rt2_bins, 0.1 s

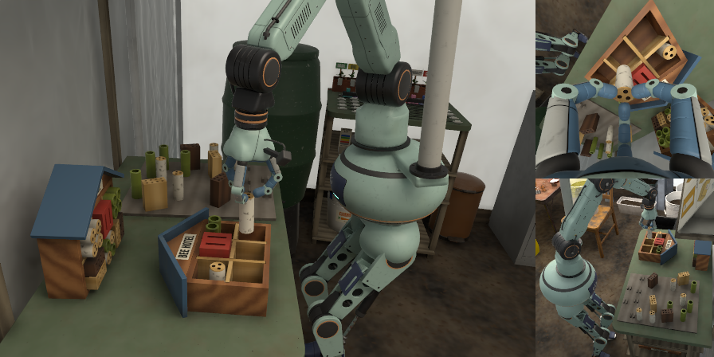R 359 375 192, 0 -1 -100, 99 16 0, 23, tips 0 -20 132, 17 9 133, -17 9 133. Base. Camera 407 1110 581, -11 -90 -43, -99 9 7

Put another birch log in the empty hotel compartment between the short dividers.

0 125 131 124 128 128 128 240 128 128 128 128 128 128 128 128 128 128 128 128
